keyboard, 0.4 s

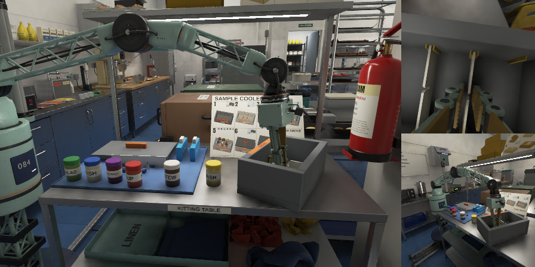R 274 380 837, 12 99 -9, -58 0 -81, 18. Base. Camera 1302, 0 28 96, 100 2 0

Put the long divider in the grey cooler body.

> a14 r71 w5 e4
